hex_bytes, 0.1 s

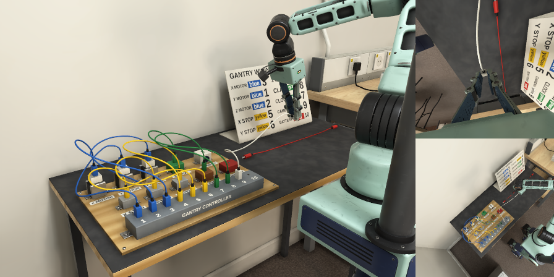R 280 352 1117, 27 94 19, -59 0 81, 16. Base. Camera 514, 0 37 93, 100 1 0

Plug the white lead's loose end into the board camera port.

8CE8717187FE9A37FDFFF800800800
